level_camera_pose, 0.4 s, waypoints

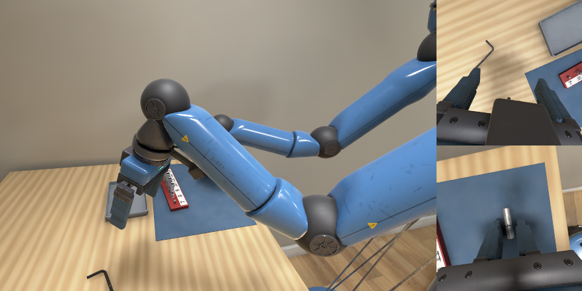R 0 451 746, -12 92 38, 95 0 31, 26. L -138 317 377, -29 96 7, 30 3 95, 94. Camera 470, 3 42 91, 100 -8 0
R500613436488592538595500531026 L466579344471596507530503595094

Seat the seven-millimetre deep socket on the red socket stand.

R500607437502600496595500531026 L465579344
